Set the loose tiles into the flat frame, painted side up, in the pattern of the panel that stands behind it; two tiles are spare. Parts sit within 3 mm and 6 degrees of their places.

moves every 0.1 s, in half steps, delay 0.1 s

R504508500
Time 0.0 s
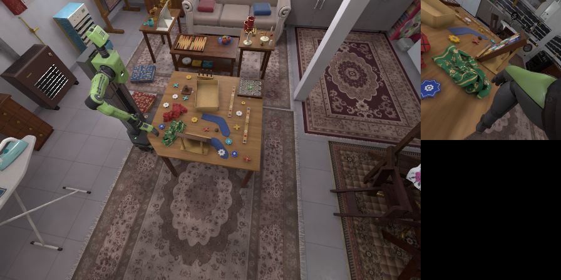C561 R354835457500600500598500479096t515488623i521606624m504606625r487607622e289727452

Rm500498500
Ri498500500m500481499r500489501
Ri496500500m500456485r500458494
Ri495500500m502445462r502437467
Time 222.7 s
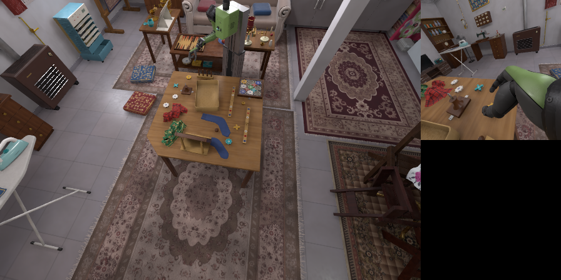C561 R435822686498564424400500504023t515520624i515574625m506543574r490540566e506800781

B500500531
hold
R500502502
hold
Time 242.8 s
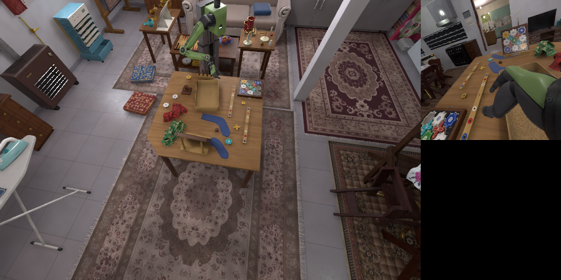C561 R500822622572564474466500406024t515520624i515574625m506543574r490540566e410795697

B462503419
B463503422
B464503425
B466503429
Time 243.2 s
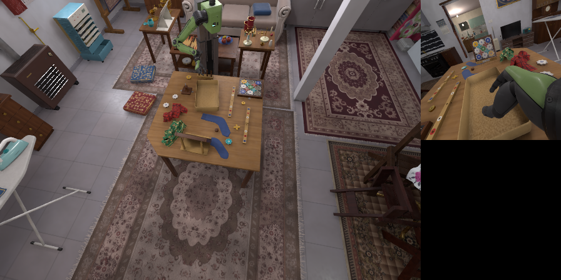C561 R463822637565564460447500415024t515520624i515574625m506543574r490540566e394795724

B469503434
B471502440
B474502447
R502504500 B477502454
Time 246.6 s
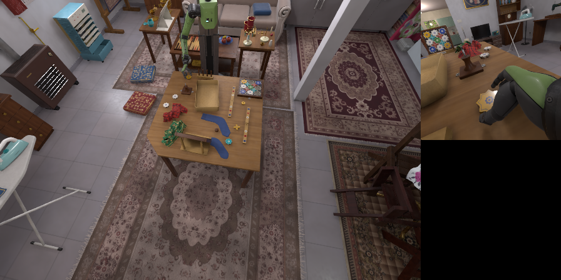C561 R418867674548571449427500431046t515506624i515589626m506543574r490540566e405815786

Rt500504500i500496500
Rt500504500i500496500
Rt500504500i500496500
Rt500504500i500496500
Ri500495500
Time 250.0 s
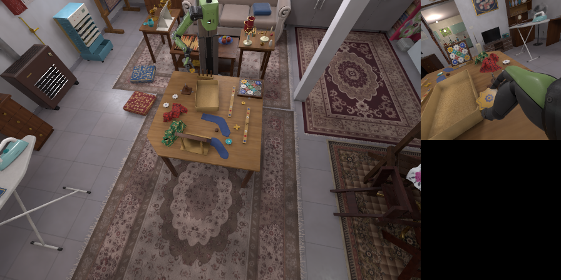C561 R438830654559564451437500423032t514515624i515580625m506545562r489543556e388800756

B529502566
R502502502 B532502571
B534502575
B535502577
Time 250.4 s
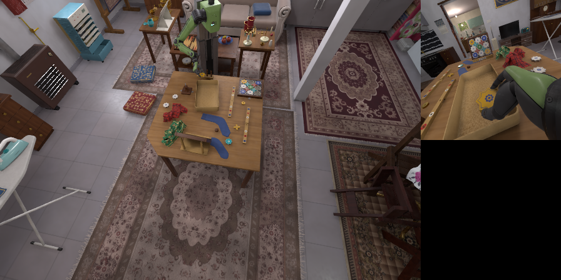C561 R466830637567564462451500413032t514515624i515580625m506545562r489543556e397800733

R502502502 B536503581
B537503583
Rt503518497 B537503583
B537503582
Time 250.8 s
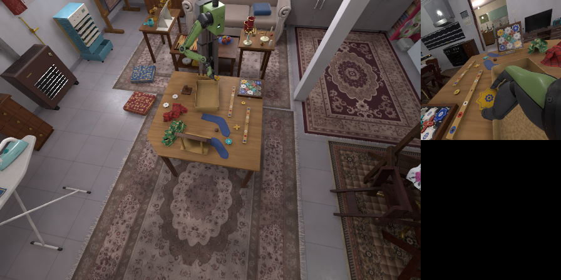C561 R507830623574564480473500404032t514515624i515580625m506545562r489543556e417801699

B537503581
B536503579
B535503577
B533503573
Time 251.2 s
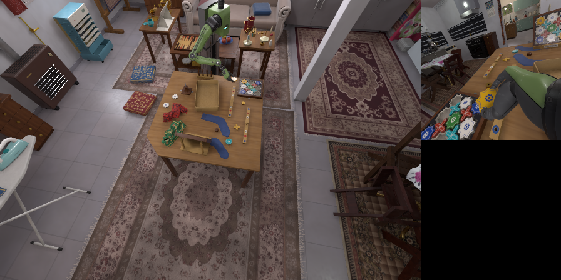C561 R557830619577564501501500400032t515515624i515580625m506545562r489543556e453801665

B531502567
B528502562
B525502557
B523502551
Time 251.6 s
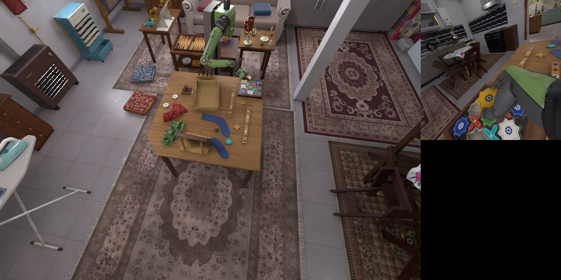C561 R589830624575564514519500402032t516515624i515580625m506545562r489543556e475801653

B520502543
R498502500 B516501535
B513501528
Rt501518497 B509501522
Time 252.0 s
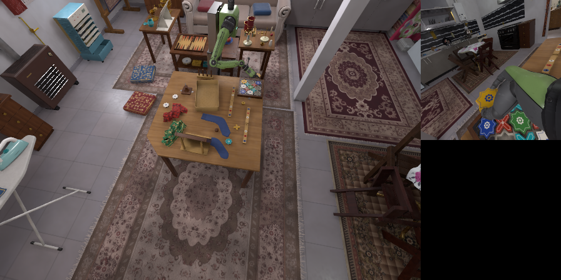C561 R614831632572564525533500405032t516515624i515580625m506545562r489543556e498800644

B505501514
R496500500
hold
hold
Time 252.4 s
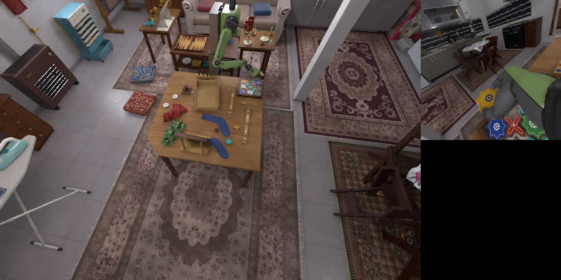C561 R619830634572564527535500406032t515515624i515580625m506545562r489543556e501800642

hold
hold
hold
hold
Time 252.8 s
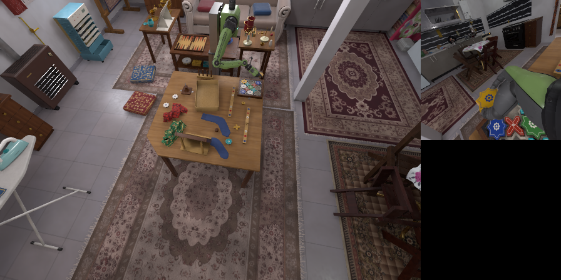C561 R619830634571564527536500407032t515515624i515580625m506545562r489543556e501800642

R495514484500502502500 B500500500
R493528463500504504500
R490540443500506504500
R488546427498508504500
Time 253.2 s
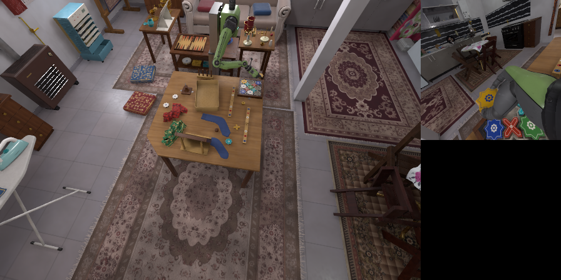C561 R618833631571565526534500406032t515515624i515580625m506545562r489543556e502799641

R486548419498508506500
R488550417496510506500
R488554419496510504500
R490556425496510504500
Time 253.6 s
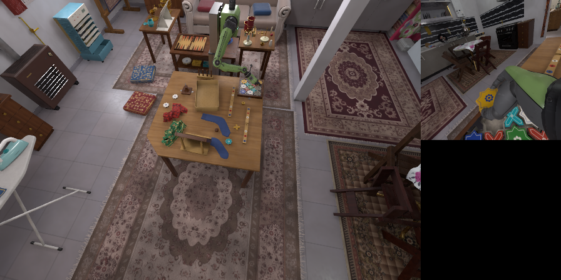C561 R615844612570569520528499404032t515515624i515580625m506545562r489543556e504796637

R492554443498510504500
R497548462498508504500
R500538480
R501528492500504502500
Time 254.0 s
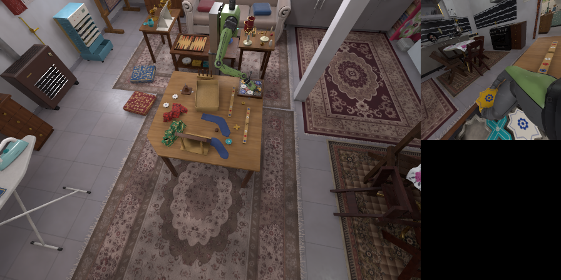C561 R613855600569570515522498403032t515515624i515580625m506545562r489543556e508801640

R500516498t500517497i502481497
hold
hold
R500502500
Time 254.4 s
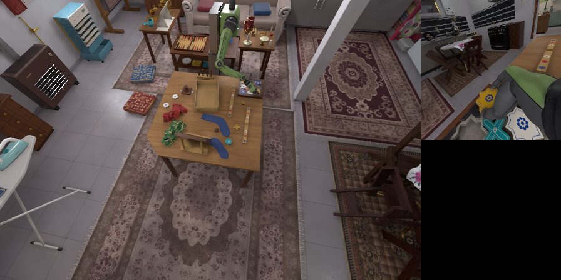C561 R613858600569571514521499402032t514515624i515579625m506545562r489543556e509802641

R500504500
R500512500502502500500
R500522500502504500500
R500522502502502500500t503518497
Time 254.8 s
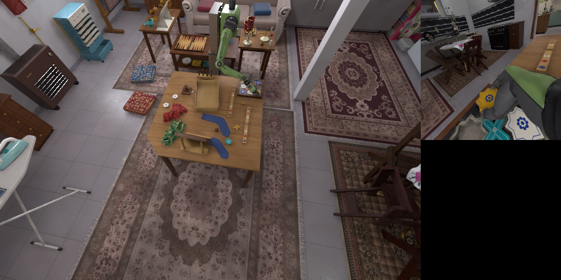C561 R613859600569571514520499402032t514515624i515579625m506545562r489543556e509803641

R500516502
hold
hold
Rt499517497
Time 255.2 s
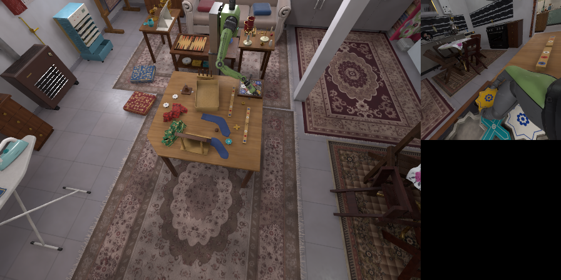C561 R613861600569571514520500402032t517515624i515580625m506545562r489543556e511804643

hold
Rt499513498i501486498
Rt499504500i500495500
R500502498t500499500i500501500
Rt500498500i500502500
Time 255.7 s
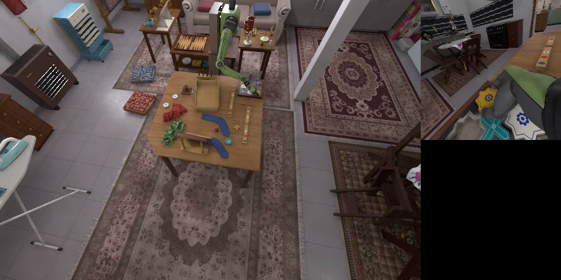C561 R613861600569571514519500402033t517515624i515581626m506545562r489543556e510804643

R502500498t500497500i501503500
R502494500t500496500i501505500
R504482498500502500500t499494500i500507500m500499505r500498504
R508458497502506500500i500504500m500498507r500499505
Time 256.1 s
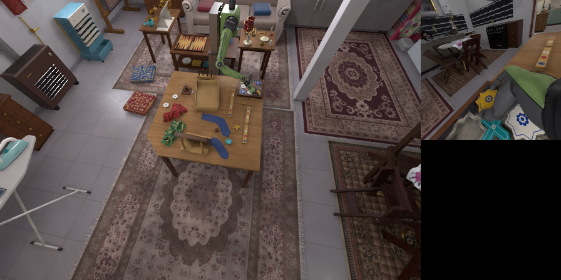C561 R613861600569571514519500402038t517511624i516583626m506545562r489543556e510804642

R514430495502512500500t498498500i499501500m500499508r501499505
R523410494500518498500m500500506r501499506
R527402492500522498500m500500505
R531400490498524496500r500499504
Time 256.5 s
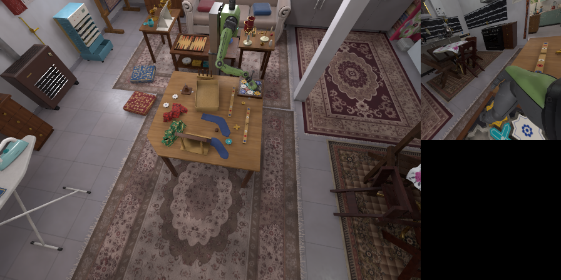C561 R617844598571570507509501400043t515507624i515587626m506544572r490541563e510797635

R533400488498524494500
R535402489497524492500
R533404490497524492500
R529416492498522494500
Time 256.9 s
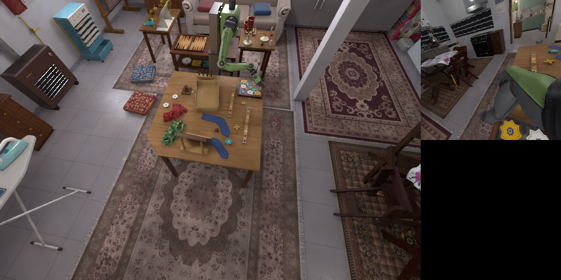C561 R624821595574567493491500400042t515507624i515587626m506543574r490540566e518796630

R523434494500518496500
R514462497500510496500
hold
hold
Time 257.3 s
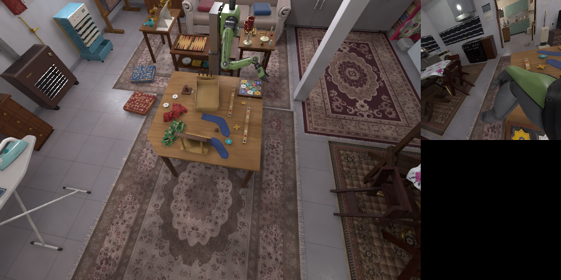C561 R628809593575565485480500402042t515507624i515587626m506543574r490540566e525796630

hold
R502504502
hold
hold
hold
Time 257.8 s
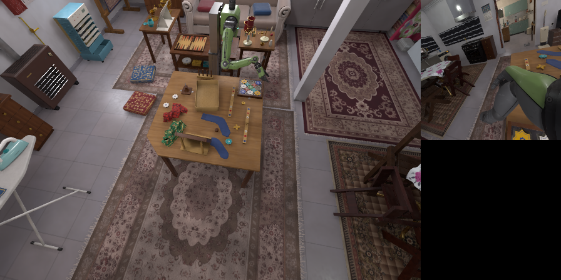C561 R628809593575564485480500402042t515507624i515587626m506543574r490540566e524796630

hold
B498500498
B491500492
R502504504 B481500483
B470501475
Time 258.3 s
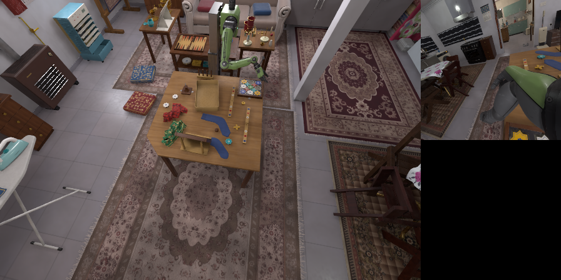C561 R622809591574565483478500402042t515507624i515587626m506543574r490540566e518796631

R492502503 B461501467
R494502504 B452501461
B446502455
R500502504 B440503448
